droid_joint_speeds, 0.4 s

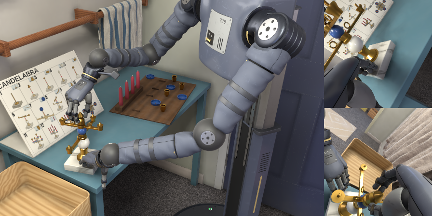R joints 21 33 -27 105 36 -67 2, 544 -184 213, 6 -1 -100, 87 49 5, 27, tips 14 26 124, 23 68 125, 6 67 125, -10 41 60, -22 40 55. L joints 31 0 -42 49 66 -46 -77, 527 -67 32, 12 -15 -98, -13 98 -17, 96, tips 15 12 123, 21 -106 124, 4 -106 125, -13 -107 122, -28 -104 102. Torso joints 848. Base. Camera 735 935 882, -36 -79 -49, -91 40 3

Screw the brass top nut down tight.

[0.59, 0.07, -0.28, -0.84, 1.67, -0.38, -2.43, 0.74, 0.000, 0.000, 0.000, 0.000, 0.000, 0.000, 0.000, 0.000, 0.000, 0.000, 0.001, 0.005, -0.002, 0.002, 0.000, 0.00, 0.00, 0.00, 0.01, 0.00, 0.00, 0.01, 0.00, 0.000, 0.000, 0.000, 0.000, 0.000, 0.000, 0.000, 0.000, 0.000, 0.000, 0.000, 0.000, 0.000, 0.000, 0.000, -0.002, 0.000, 0.000, 0.000]
